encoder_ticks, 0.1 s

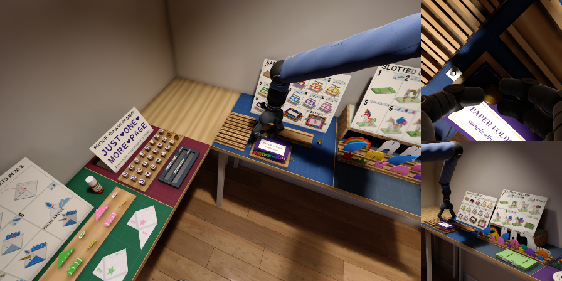R joints 101 25 -134 87 -52 12 -142, 842 -208 836, -1 0 -100, 41 -91 0, 16, tips 0 -21 157, 15 18 158, -15 18 159. Torso joints 774. Base. Camera 136 2 1587, 65 6 -75, 9 -100 0
3193,2331,526,3035,1461,2180,434,16,0,-21,157,15,18,158,-15,18,159,774,0,0,2048

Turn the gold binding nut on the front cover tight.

3165,2352,583,3026,1415,2158,678,1,0,-16,155,15,15,158,-15,14,158,774,0,0,2048
